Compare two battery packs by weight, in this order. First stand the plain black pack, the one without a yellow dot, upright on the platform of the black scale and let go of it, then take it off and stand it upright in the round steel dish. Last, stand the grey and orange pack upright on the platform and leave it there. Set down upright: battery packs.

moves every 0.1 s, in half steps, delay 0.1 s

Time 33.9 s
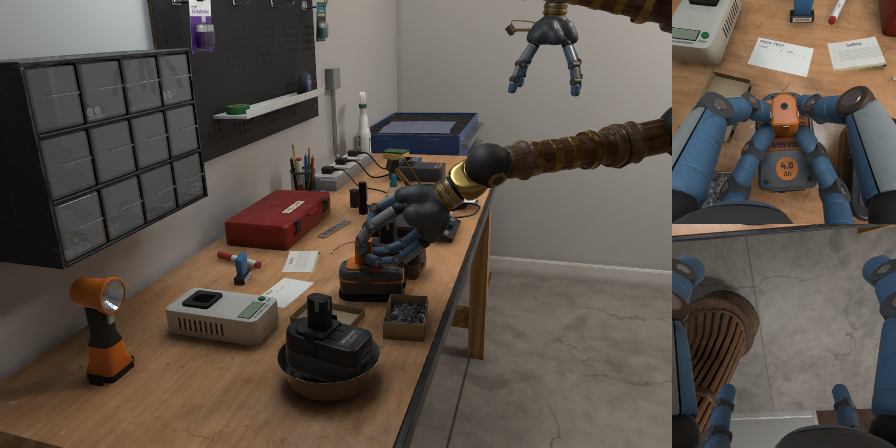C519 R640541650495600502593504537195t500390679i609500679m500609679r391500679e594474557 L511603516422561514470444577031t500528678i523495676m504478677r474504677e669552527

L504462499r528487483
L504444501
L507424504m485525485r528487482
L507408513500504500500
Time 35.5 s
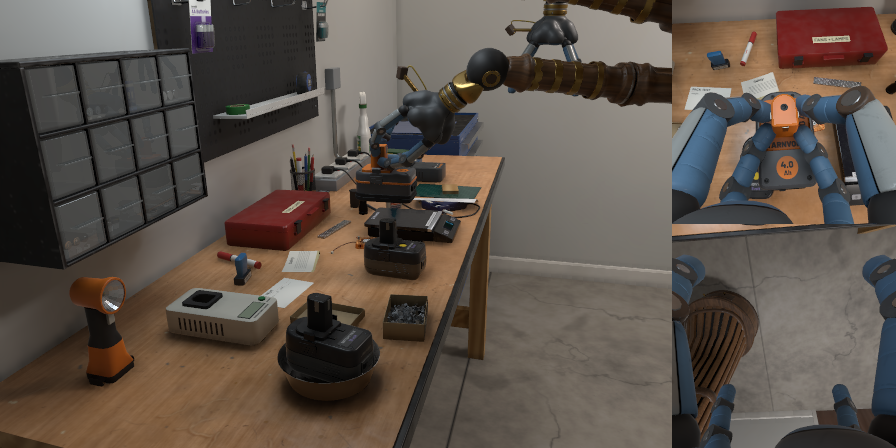C519 R640541650495600502593504537195t500390679i609500679m500609679r391500679e594474557 L524566568428563530488446583031t500528678i523495676m504477677r473503677e678533533

L527528596502512500500
L527534594502512500500
L524538593502512500500
L523542587502512500500e480508501
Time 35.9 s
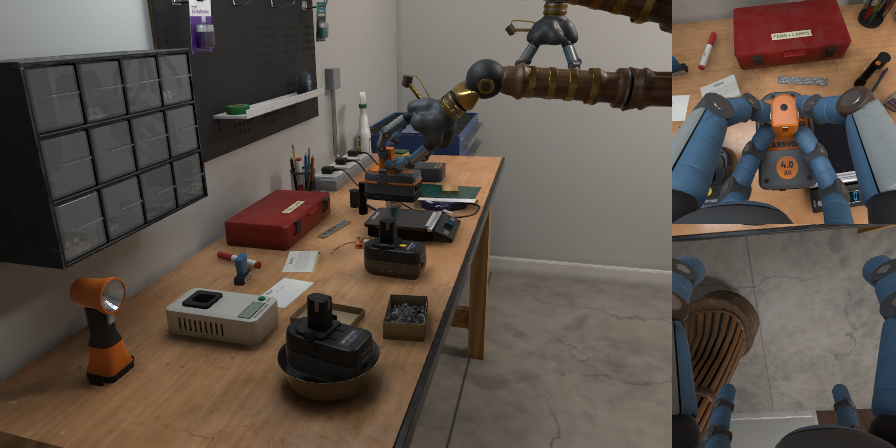C519 R640541650495600502593504537195t500390679i609500679m500609679r391500679e594474557 L529574590431563536494446584031t500528678i523495676m504477677r473503677e677535532

L523542579500512500500e478506501
L521538569502510500500
L517532554502506500500
L513524536
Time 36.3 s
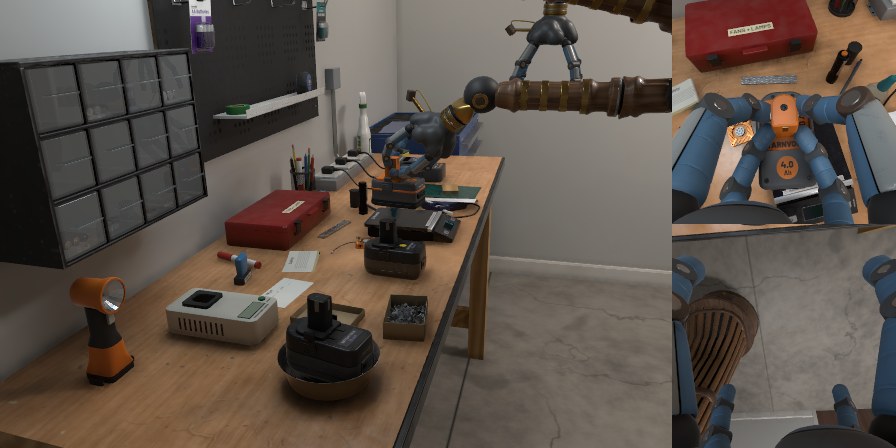C519 R640541650495600502593504537195t500390679i609500679m500609679r391500679e594474557 L533584608435563541500446584031t500528678i523495676m503477677r473503677e674537532

L507514521502502501500
L506506509
hold
L503494497
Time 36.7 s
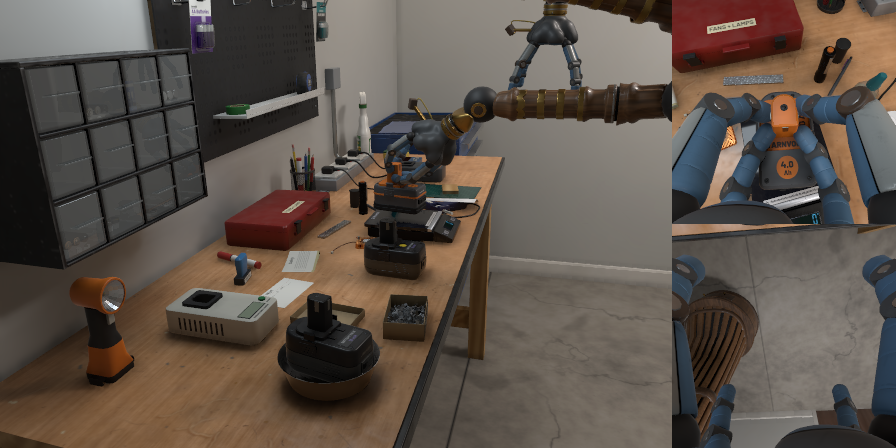C519 R640541650495600502593504537195t500390679i609500679m500609679r391500679e594474557 L534588613434563542501445584031t500528678i523495676m503477677r473503677e673538532

hold
hold
L503502495500502498500t501476486m482526483r528482482
L503510493500504498500
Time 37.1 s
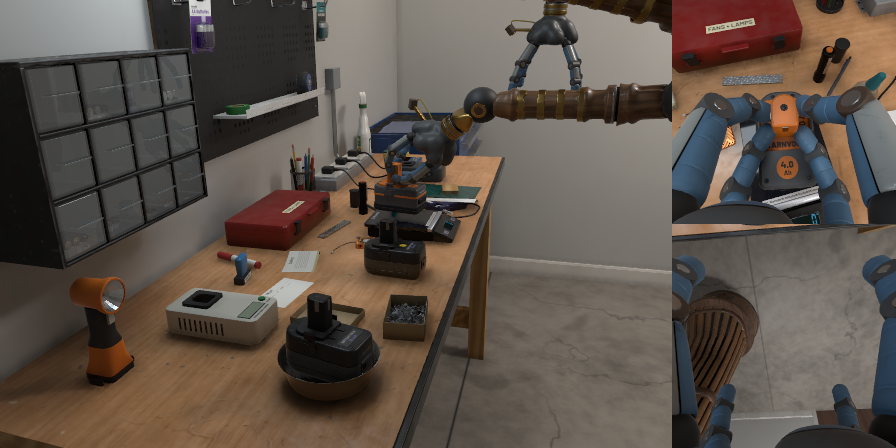C519 R640541650495600502593504537195t500390679i609500679m500609679r391500679e594474557 L534588613435563543502445584031t500528678i523495676m504477677r473503677e672538532

L501516494500504500500
L501516494
L503512495500502500500
L503510495
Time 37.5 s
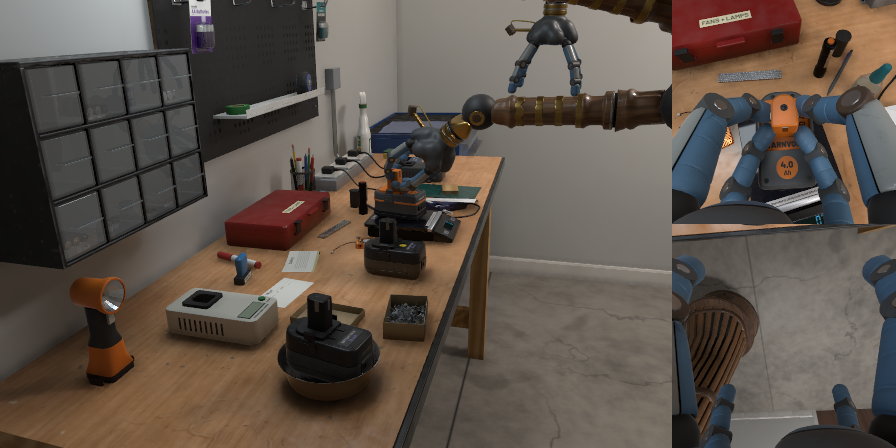C519 R640541650495600502593504537195t500390679i609500679m500609679r391500679e594474557 L534593613436563544503446584031t500528678i523495676m504477677r473503677e671541531

L503506495
L503502495
hold
hold
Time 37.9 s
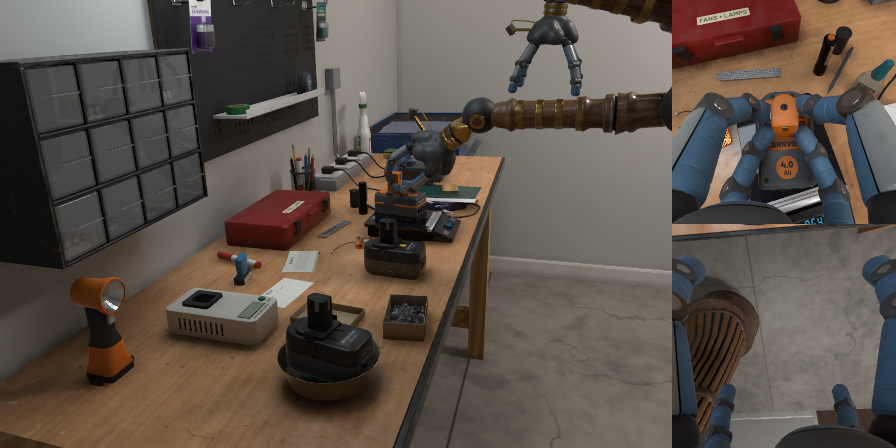C519 R640541650495600502593504537195t500390679i609500679m500609679r391500679e594474557 L534594613436563544504445584031t500528678i523495676m504477677r474503677e671542531

L501504498t501482490i485512492m490522487r523490486
L500502498t500494497i495504498m496507497r508496497
L500500498t500501500i501500500m500499500r499500500
L500498498t500501500r498500500
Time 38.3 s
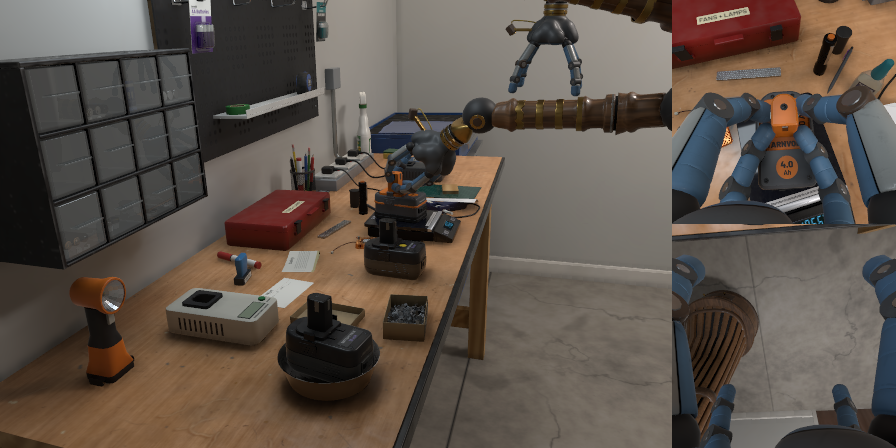C519 R640541650495600502593504537195t500390679i609500679m500609679r391500679e594474557 L535594613436563544504446584033t500530679i524494676m505477677r473504677e671542531

L499496496t500501500i502501500m499498500r498499500
L499492496t500502500i502501500m498497500r498499500
L501490496t500505499i507502500m498492500r494498500
L501488496t500512500i515504502m497484501r486497501
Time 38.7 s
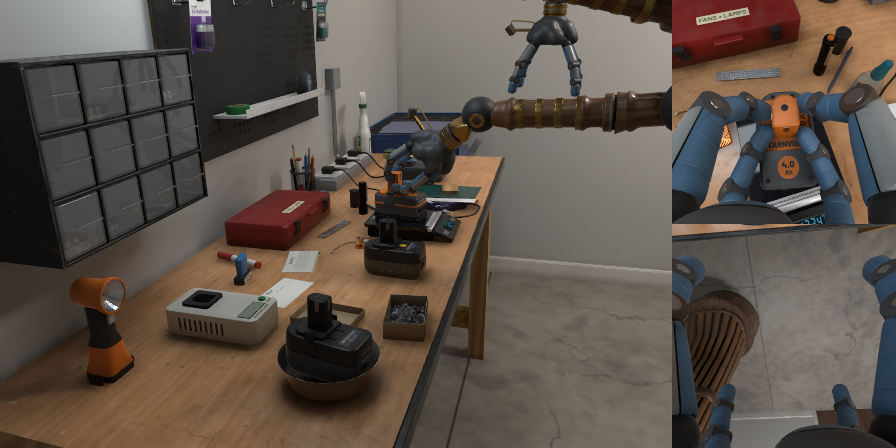C519 R640541650495600502593504537195t500390679i609500679m500609679r391500679e594474557 L534593613436563544503446584041t500533679i527495676m504473677r469503678e671541531

L503484495t500518499i519504502m497481501r480497500
L505480495t500518500i521503502m497480501r480498501
L507470494i516502501m498484501
L510458491
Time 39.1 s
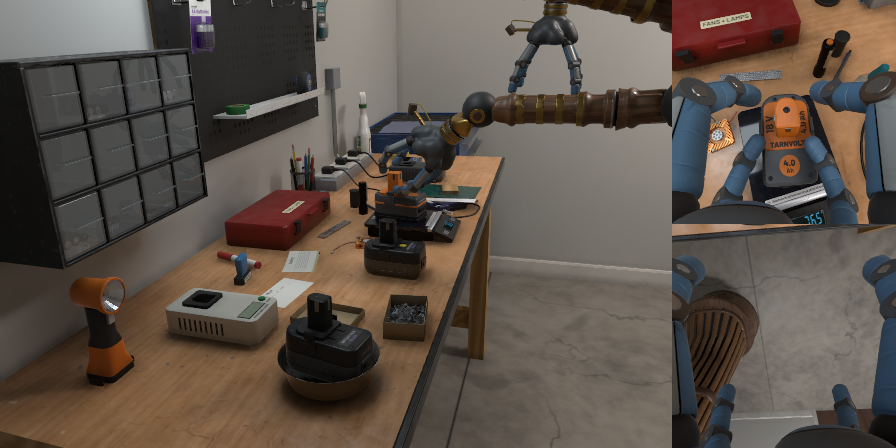C519 R640541650495600502593504537195t500390679i609500679m500609679r391500679e594474557 L535589612436563544503446584084t500553678i550499678m500450679r448500678e672540532

L523442484e522468507
L535428475
L549422464e549486497
L558424457e554508487
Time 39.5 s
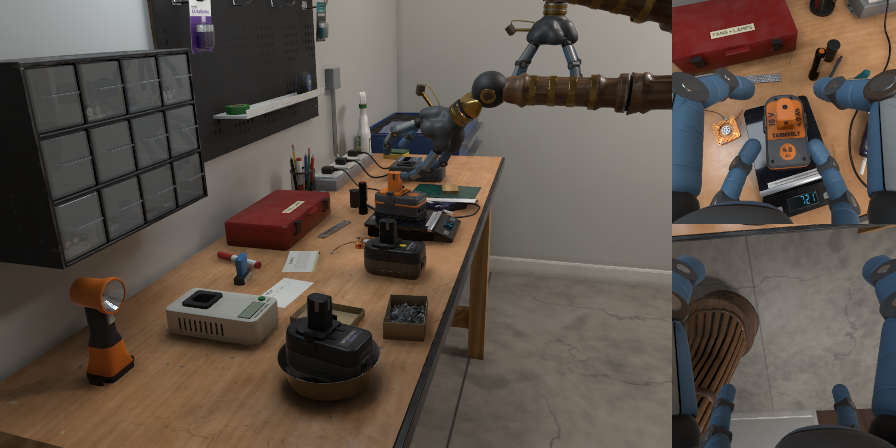C519 R640541650495600502593504537195t500390679i609500679m500609679r391500679e594474557 L542575608436563544504445584089t500555678i554500679m500446679r446500679e682535532

L560436457i501500500e553504487
L552448461e542508486
L540464470e523522486
L528478479e514522489
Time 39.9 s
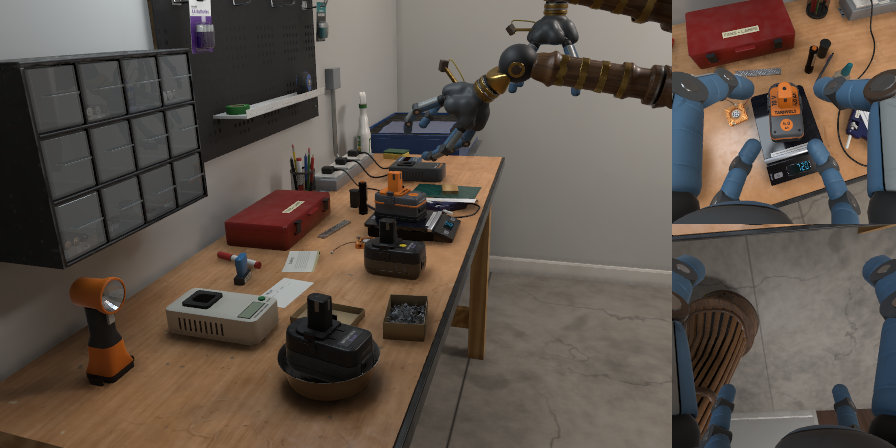C519 R640541650495600502593504537195t500390679i609500679m500609679r391500679e594474557 L553563600436563544504445584089t500555678i555500679m500446679r446500679e693538528

L516490488
hold
hold
hold
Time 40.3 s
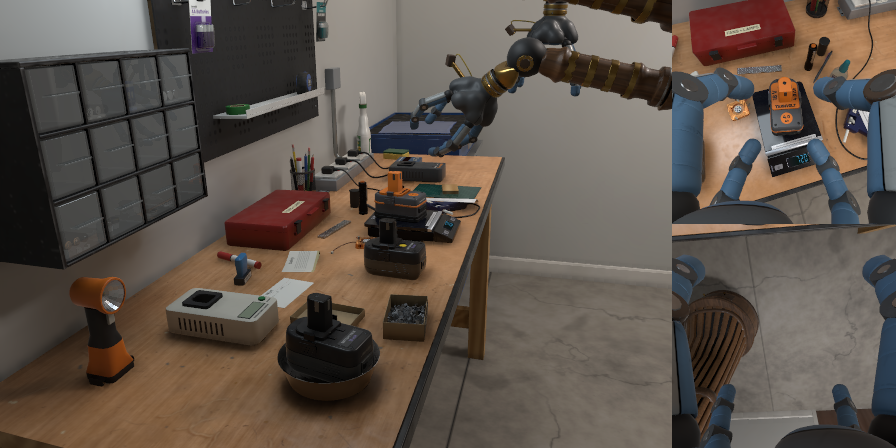C519 R640541650495600502593504537195t500390679i609500679m500609679r391500679e594474557 L555562599436563544503446584089t500555678i555500679m500446679r446500679e694539527

hold
L501498496
hold
hold
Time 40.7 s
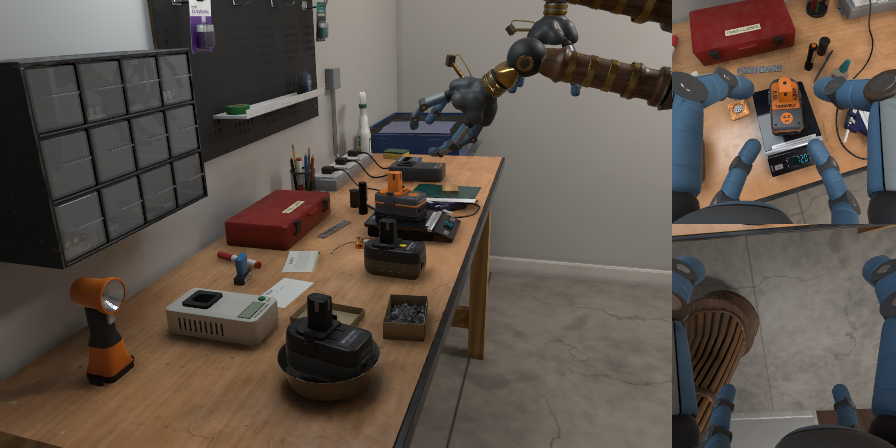C519 R640541650495600502593504537195t500390679i609500679m500609679r391500679e594474557 L555562599436563544503446584089t500555678i555500679m500446679r446500679e694539527

hold
hold
hold
hold
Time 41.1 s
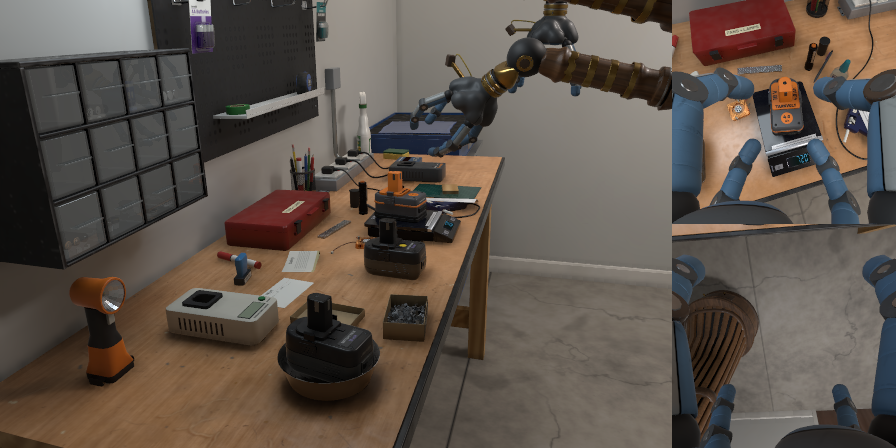C519 R640541650495600502593504537195t500390679i609500679m500609679r391500679e594474557 L555562599436563544503446584089t500555678i555500679m500446679r446500679e694539527

done
